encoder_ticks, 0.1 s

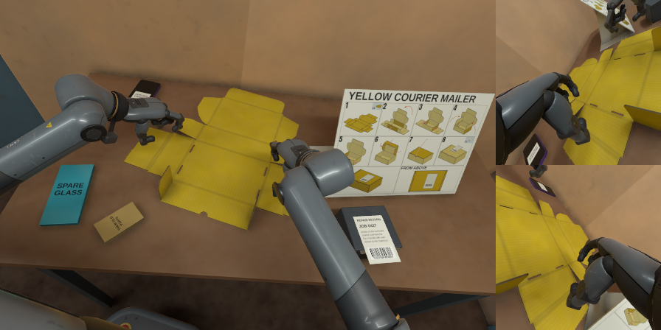R joints 6 60 -22 121 44 -50 10, 558 -252 102, 19 -2 -98, 84 52 15, 29, tips 18 15 108, 27 78 109, 6 44 75, -13 40 67. L joints 15 30 -29 118 30 -63 7, 558 73 105, 17 -13 -98, -77 61 -21, 29, tips 17 -15 108, 27 -78 109, 6 -44 75, -13 -40 66. Torso joints 645. Base. Camera 128 -215 654, 60 8 -80, 27 -96 11
2121,2726,1803,3421,2544,1484,2163,29,18,15,108,27,78,109,6,44,75,-13,40,67,2214,2385,1716,3388,2387,1334,2128,29,17,-15,108,27,-78,109,6,-44,75,-13,-40,66,645,0,0,2048

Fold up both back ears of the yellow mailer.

2202,2682,1759,3311,2493,1487,2154,30,17,14,108,27,78,109,6,44,74,-13,40,66,2269,2396,1743,3282,2470,1388,2060,29,17,-15,107,27,-78,109,6,-44,74,-13,-40,66,645,0,0,2048
